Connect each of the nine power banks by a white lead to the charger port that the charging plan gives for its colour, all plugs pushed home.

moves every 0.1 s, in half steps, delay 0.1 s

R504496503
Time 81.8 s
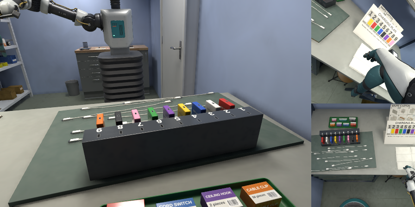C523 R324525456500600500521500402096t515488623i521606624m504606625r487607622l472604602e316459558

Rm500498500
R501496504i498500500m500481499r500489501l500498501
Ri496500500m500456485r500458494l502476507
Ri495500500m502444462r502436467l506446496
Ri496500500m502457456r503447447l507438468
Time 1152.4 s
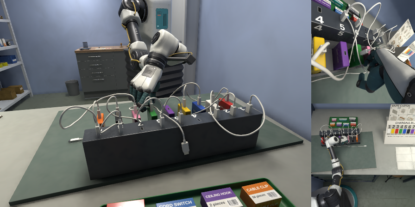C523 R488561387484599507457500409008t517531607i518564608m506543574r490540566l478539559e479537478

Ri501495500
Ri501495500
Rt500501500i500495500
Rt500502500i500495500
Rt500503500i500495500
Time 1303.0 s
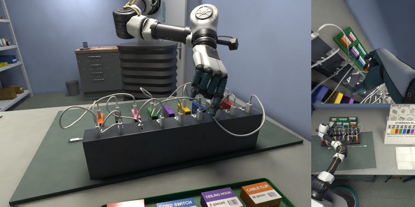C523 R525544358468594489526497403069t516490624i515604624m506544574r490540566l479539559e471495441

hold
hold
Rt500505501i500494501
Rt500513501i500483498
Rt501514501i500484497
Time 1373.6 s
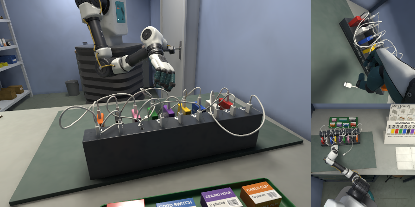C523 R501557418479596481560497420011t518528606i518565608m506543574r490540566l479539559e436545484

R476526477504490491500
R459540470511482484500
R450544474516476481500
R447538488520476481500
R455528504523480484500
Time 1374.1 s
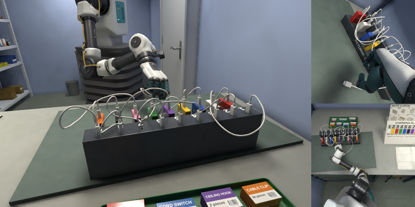C523 R493566412492599487570496428011t518528606i518565608m506543574r490540566l479539559e409542469

R469518515521484488500
R479510516518488493500
R490504512
R497498506504498499500
R502498502
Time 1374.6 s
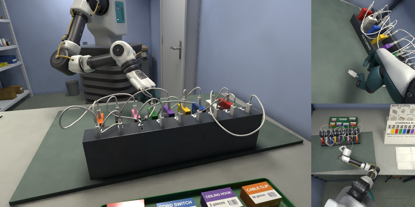C523 R487570415500600500577500436011t518528606i518565608m506543574r490540566l479539559e395534461

hold
hold
R500504500505500495500
R500510500510500490500
R498516500515502485500
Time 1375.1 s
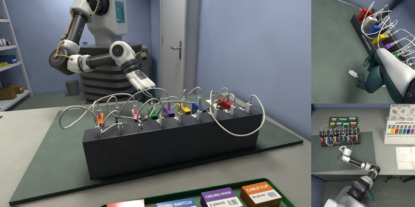C523 R487571415502600502577500436011t518528606i518565608m506543574r490540566l479539559e392532459

R498518500520502481500
R496522499524502478500
R496524499527502477500
R496526499527502477500
R498526498525502476500
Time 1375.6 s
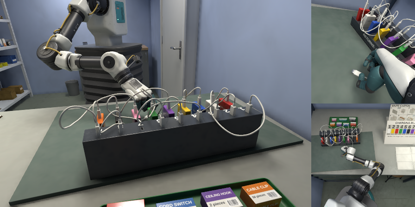C523 R487576415520596521576499435011t518528606i518565608m506543574r490540566l479539559e385524454

R498526498520502479500
R498526498515502486500
R498524500507502493500
R502518502
R501512504500500500500
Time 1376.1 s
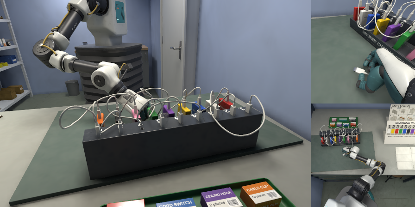C523 R487583415532588533574498433011t518528606i518565608m506543574r490540566l479539559e384524454

R502506502
R502502502
hold
Rt500501500
hold
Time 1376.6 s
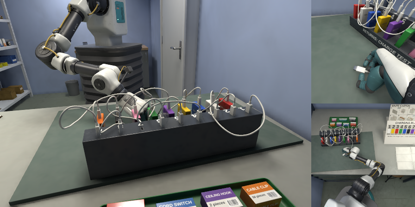C523 R487585415532589534574498433011t518528606i518565608m506543574r490540566l479539559e385525455

hold
hold
hold
Rt500502500i500498500
R502496502t500505499i501495498m500501498r500500498l500500499
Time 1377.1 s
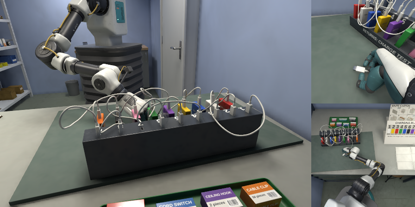C523 R487585415532589534574498433011t518528606i518565608m506543574r490540566l479539559e385525455

Rt500509497i501491496m501500497r500500497l500500497
Rt500500501i500501500m500500501r500500501l500500501
Rt500497501m500500502r500500501l500500501
Rt500496501i499504502
Ri500501501
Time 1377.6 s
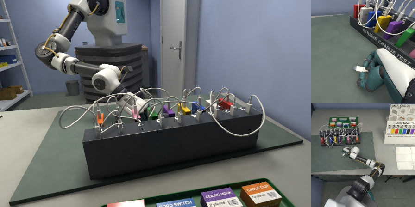C523 R487585415532589534574498433008t518531606i518564607m506543574r490540566l479539559e385525455

Rt500499500
hold
R500496500t500501500
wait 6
Rt500504500i500495500
hold
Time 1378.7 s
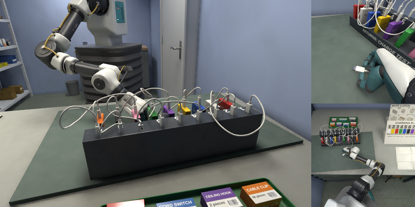C523 R487584415532589533574498433009t518530606i518564608m506543574r490540566l479539559e385525455

Rt500504500i500495500
Rt500499500i500499499
Rt500501499i501497498m500500499
Rt500504497i501494496m500500497r500500497l500500497
Rt501507496i502493496l501500497
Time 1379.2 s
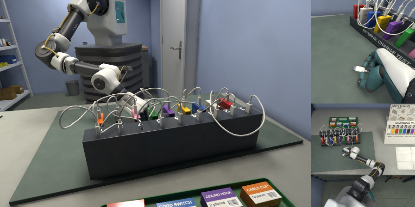C523 R487584415532589534574498433005t517532606i518560608m506543573r490540566l479539559e385525455

Ri501493497m500500497r500500497
Rt501507497i501492497m500500497r500500497l501501498
Rm500500497r500500497l500500498
Rm500500497l500500498
Rm500500497r500500497l500500498
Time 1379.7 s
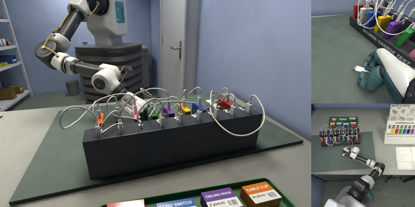C523 R487584415532589534574498433004t518533606i518560608m506543568r490540560l479540554e385525455

hold
Rm500500497r500501497l500501498
R502494502
R502490502
R502486502m500501498r500501499l500501499
R500482502
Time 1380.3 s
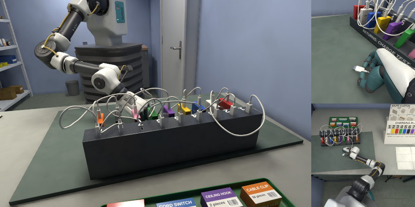C523 R487583415532589534574498433004t518533606i518560608m506544564r490541557l478541552e384524454

R500484502
Rm500501500r499501499
hold
R502496502
hold
Rt500510495i502490495r500501500
Rt501517491i503484490m500500501r500501501
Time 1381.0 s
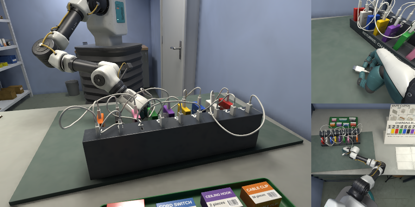C523 R487581415532589534574498433004t518533606i518560608m506545563r490542556l478542551e384522453

Rt502523486i505479485r500501500
Rt503523485i505478484
Rt503524485i504477484m500500499
Rt503524484
hold
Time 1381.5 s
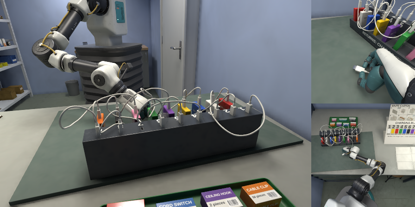C523 R487581415532589534574498433004t518533607i518559609m506545563r490543557l478542551e384522453

Rt503525483
hold
hold
R500498502
hold
hold
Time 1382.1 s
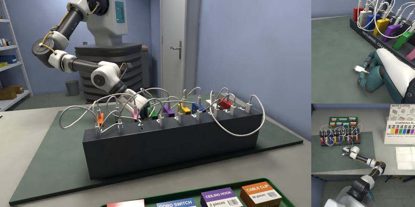C523 R487581415532589534574498433004t518533607i518559609m506545563r490543557l478542551e384522453

hold
R502506502
R502514502
R502516502
R500510502t502520488i504482488
Rt500507497i501493497
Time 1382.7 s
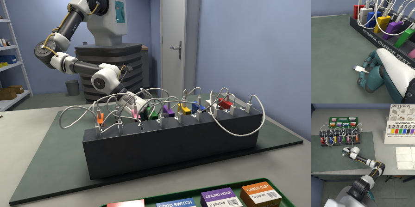C523 R487584415532588534574498433004t518533607i518559609m506545563r490543557l478542551e385524455

Rt500499500i500501500
Rt500496501i500503500
Rt500495501i500505500
Ri499504500
R502498502t499496500
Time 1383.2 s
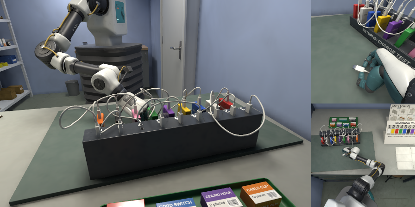C523 R487585415532589534574498433009t519530607i518563609m506545563r490543557l478542551e385525455

hold
Rt499497500
hold
hold
hold
